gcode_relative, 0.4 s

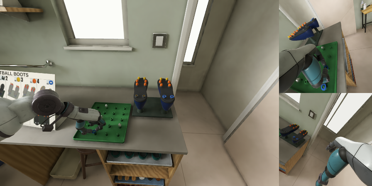R 469 -433 469, 0 0 -100, 100 0 0, 119, tips 21 -14 152, 30 130 154, 6 130 155. L 570 254 27, 0 0 -100, -48 88 0, 3, tips 24 -39 133, 27 -71 136, 8 -55 81. Base. Head 3 36. Camera 244 5 514, 81 4 -59, 5 -100 0

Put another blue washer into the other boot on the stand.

T2 G91 G1 X10.8 Y-18.6 Z52.5 A0.0 B0.0 C0.0 S0.0
